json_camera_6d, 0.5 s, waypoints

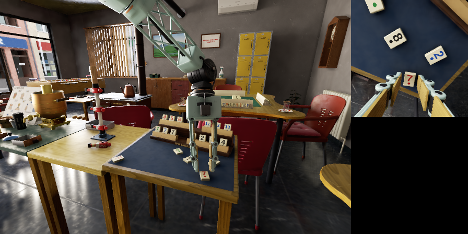R 102 169 580, 1 100 -10, 100 -1 -1, 42. Base. Camera 370, -1 -96 -29
{"arm": {"position": [0.102, 0.169, 0.580], "rotation": [0.008, 0.097, 0.995, 1.000, -0.006, -0.007], "gripper": 0.042}, "base": [0.000, 0.000, 0.000]}

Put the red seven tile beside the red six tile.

{"arm": {"position": [0.103, 0.178, 0.582], "rotation": [0.008, 0.094, 0.996, 1.000, -0.009, -0.007], "gripper": 0.024}, "base": [0.000, 0.000, 0.000]}
